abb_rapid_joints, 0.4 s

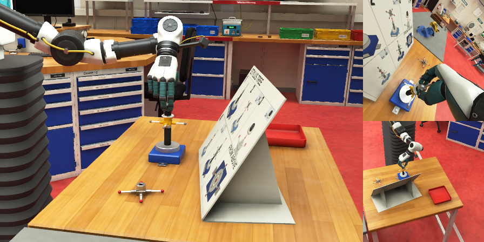R joints 56 -8 43 -42 -106 97, 603 -258 156, 0 0 -100, -15 -99 0, 14, tips 17 33 124, 24 62 125, 6 63 125, -10 40 63, -22 39 57. Torso joints 408. Base. Camera 619 -1398 437, 2 96 -28, 100 -1 2
MoveAbsJ [56.2,-8.0,42.7,-41.6,-105.8,96.6], vmax, fine, tool0;
g_MoveTo 13.8;
Set_thumb [16.9,33.3,123.7];
Set_index [23.7,61.6,124.6];
Set_middle [5.8,62.6,125.0];
Set_ring [-9.6,40.3,63.5];
Set_little [-21.6,39.4,57.4];
Set_torso [408.1];
Set_base [0.0,0.0,0.0];

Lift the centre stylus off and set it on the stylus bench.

MoveAbsJ [41.1,-7.3,72.9,-36.6,-91.6,51.5], vmax, fine, tool0;
g_MoveTo 0.0;
Set_thumb [16.8,55.3,115.2];
Set_index [21.6,50.5,120.5];
Set_middle [6.1,51.3,120.2];
Set_ring [-9.6,40.3,59.3];
Set_little [-20.7,40.4,54.6];
Set_base [-0.1,0.2,0.0];
